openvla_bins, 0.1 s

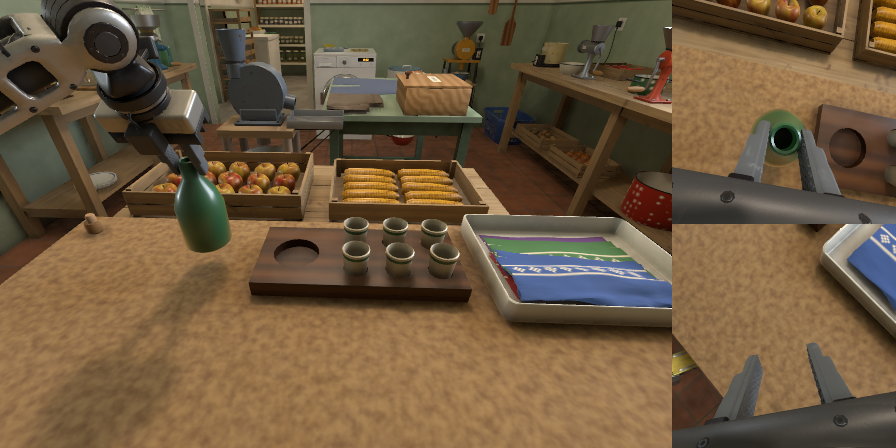R 343 105 267, -36 64 68, 54 -46 71, 46. L -222 -88 488, 3 46 89, 100 3 -5, 29. Base. Head 15 33. Camera 1167, 0 -84 -54

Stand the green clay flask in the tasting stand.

128 128 128 128 128 128 107 139 128 128 127 132 129 0 128 128 128 128 128
